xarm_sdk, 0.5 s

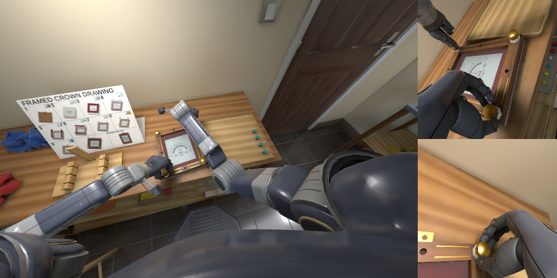R 613 -20 857, 0 1 -100, 94 -34 0, 18, tips 13 29 124, 23 63 125, 6 61 125, -10 42 57, -22 41 51. L 350 128 854, 0 -1 -100, -77 64 0, 27, tips 14 -26 125, 24 -68 125, 7 -67 125, -10 -40 66, -22 -40 59. Base. Head -13 57. Camera 100 -14 1466, 53 -12 -84, -22 -97 0
right.set_servo_cartesian([612.8, -19.8, 857.0, -180.0, -0.7, 70.0])
right.set_gripper_position(155)
right.move_thumb(13.1, 29.2, 124.5)
right.move_index(23.5, 62.6, 125.0)
right.move_middle(5.8, 60.8, 125.2)
right.move_ring(-9.8, 42.2, 56.5)
right.move_little(-21.6, 40.7, 51.1)
left.set_servo_cartesian([349.7, 128.2, 854.3, -179.9, -0.3, -130.0])
left.set_gripper_position(238)
left.move_thumb(14.3, -25.6, 124.7)
left.move_index(23.9, -67.7, 125.4)
left.move_middle(6.7, -67.2, 125.4)
left.move_ring(-9.8, -40.4, 65.8)
left.move_little(-21.7, -39.6, 59.4)
base.move(0.0, 0.0, 0.0)
head.move(-13.0, 57.3)

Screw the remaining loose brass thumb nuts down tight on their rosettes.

right.set_servo_cartesian([615.2, -20.2, 856.9, -180.0, -0.4, 42.3])
right.set_gripper_position(25)
right.move_thumb(14.0, 32.2, 123.9)
right.move_index(23.5, 62.4, 124.9)
right.move_middle(5.8, 60.5, 125.3)
right.move_ring(-9.8, 42.7, 56.0)
right.move_little(-21.6, 40.8, 51.1)
left.set_servo_cartesian([350.9, 127.9, 854.7, -179.8, -0.2, -101.7])
left.set_gripper_position(153)
left.move_thumb(15.4, -26.2, 124.2)
left.move_index(24.0, -58.2, 125.5)
left.move_middle(6.7, -57.3, 125.5)
left.move_ring(-9.8, -40.4, 65.6)
left.move_little(-21.5, -39.6, 59.5)
base.move(0.1, 0.0, 0.0)
head.move(-12.9, 57.2)
